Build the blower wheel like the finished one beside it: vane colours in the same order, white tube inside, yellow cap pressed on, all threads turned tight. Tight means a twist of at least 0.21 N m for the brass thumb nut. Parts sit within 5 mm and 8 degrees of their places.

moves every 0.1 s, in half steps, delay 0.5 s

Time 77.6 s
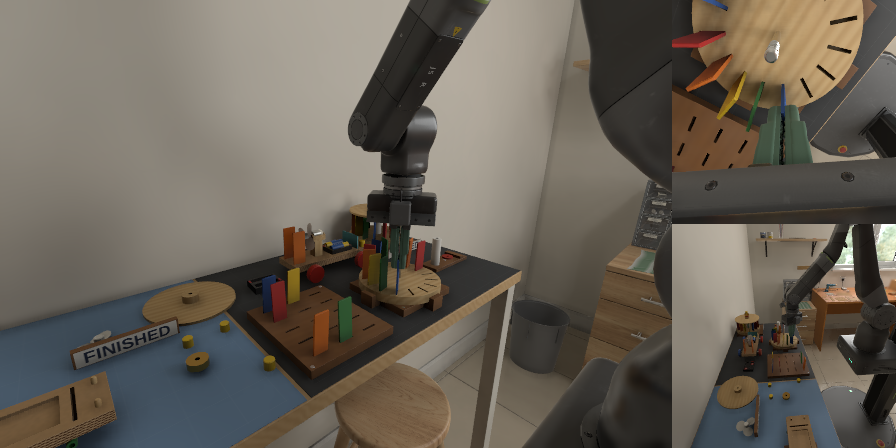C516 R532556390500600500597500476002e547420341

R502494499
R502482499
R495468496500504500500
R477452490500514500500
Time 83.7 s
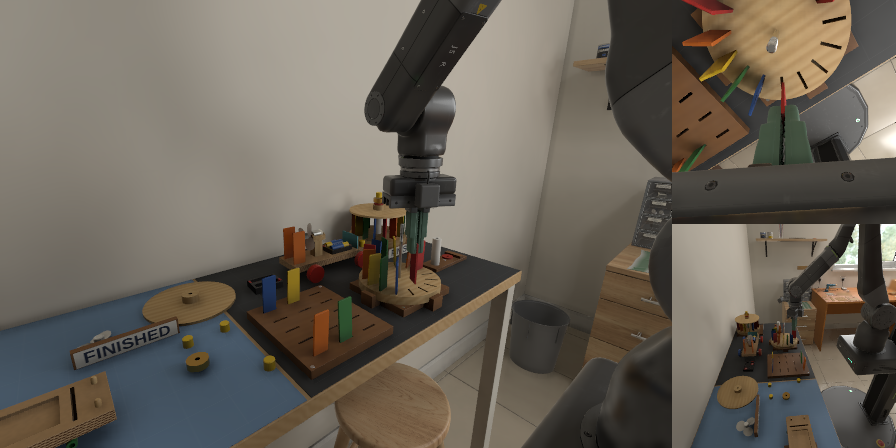C516 R539549390500600500598500518002e554416336

R501502497
R500508500
R500510500
R500510500
R501508497
R501508497
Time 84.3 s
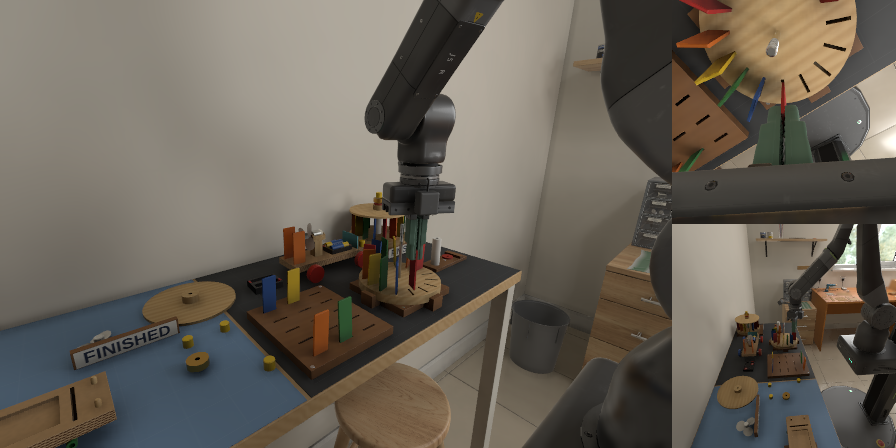C516 R539551390500600500598500518002e552418338

R502506499
hold
hold
hold
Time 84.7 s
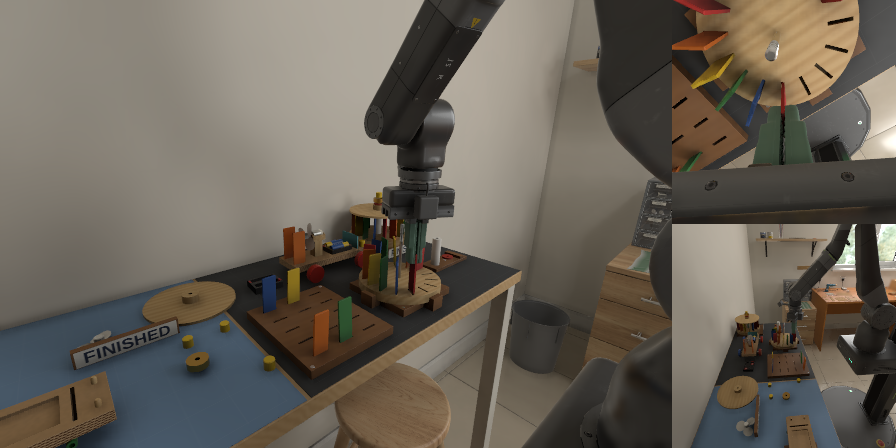C516 R538553390500600500598500518002e551418340

hold
hold
R499500498
hold
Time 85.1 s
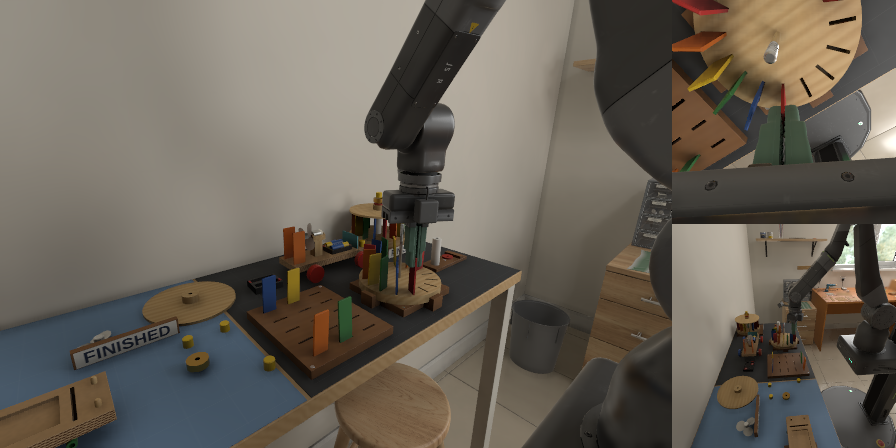C516 R539555390500600499598500518002e551419341

hold
R501498497
hold
hold
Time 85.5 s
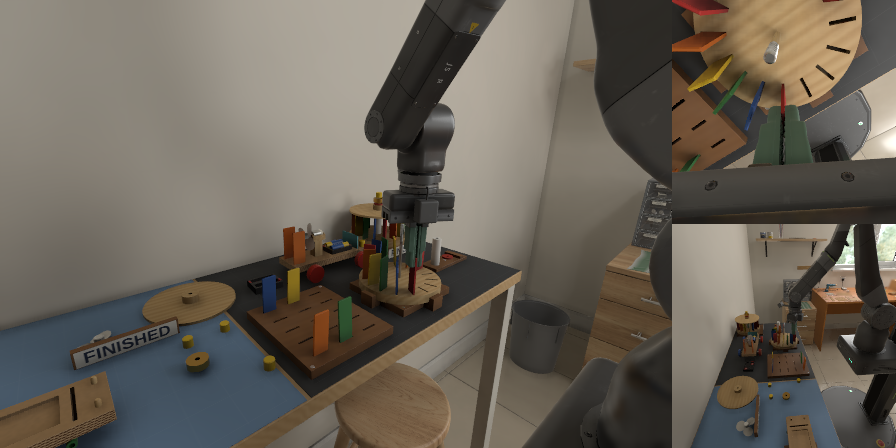C516 R539555390500600499598500518002e551419341

R500506500
R500512500502500499511
hold
R501502497
